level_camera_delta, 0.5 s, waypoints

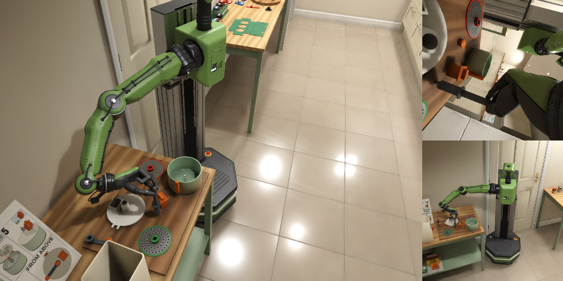R -185 872 659, 89 34 -30, 32 0 95, 7, tips 15 32 125, 25 54 127, 7 55 125, -10 42 56. Base. Camera 1035, 1 69 72, 100 -2 0

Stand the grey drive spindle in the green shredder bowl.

R500442501500500500493t501513496i498492497m499497497r500499501 B500500500
